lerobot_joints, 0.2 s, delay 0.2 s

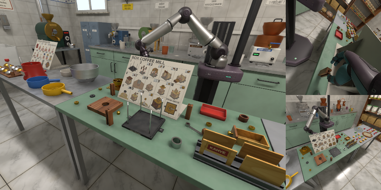R joints 79 52 14 74 13 84 -142, 272 -419 114, 0 0 -100, 35 94 0, 38, tips 15 20 124, 24 73 125, 6 73 125, -10 40 66, -22 39 60. Torso joints 667. Base. Camera 1163 -158 419, -84 -31 -45, -36 93 4
{"j1.pos": 79.3, "j2.pos": 52.0, "j3.pos": 14.4, "j4.pos": 73.5, "j5.pos": 13.2, "j6.pos": 83.6, "j7.pos": -141.5, "grip.pos": 40, "thumb_x.pos": 15.0, "thumb_y.pos": 20.2, "thumb_z.pos": 124.0, "index_x.pos": 23.6, "index_y.pos": 73.2, "index_z.pos": 125.3, "middle_x.pos": 6.0, "middle_y.pos": 73.3, "middle_z.pos": 124.9, "ring_x.pos": -9.8, "ring_y.pos": 40.3, "ring_z.pos": 66.0, "little_x.pos": -21.6, "little_y.pos": 39.1, "little_z.pos": 59.8, "t1.pos": 666.8, "forward.pos": 0.0, "left.pos": 0.0, "turn_left.pos": 0.0}

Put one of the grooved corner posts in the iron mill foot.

{"j1.pos": 78.9, "j2.pos": 56.2, "j3.pos": 14.1, "j4.pos": 73.1, "j5.pos": 12.6, "j6.pos": 80.0, "j7.pos": -142.6, "grip.pos": 40, "thumb_x.pos": 15.1, "thumb_y.pos": 19.9, "thumb_z.pos": 124.0, "index_x.pos": 23.3, "index_y.pos": 73.5, "index_z.pos": 124.9, "middle_x.pos": 5.9, "middle_y.pos": 73.4, "middle_z.pos": 124.9, "ring_x.pos": -9.8, "ring_y.pos": 40.5, "ring_z.pos": 65.7, "little_x.pos": -21.4, "little_y.pos": 39.1, "little_z.pos": 60.0, "t1.pos": 666.8, "forward.pos": 0.0, "left.pos": 0.0, "turn_left.pos": 0.0}
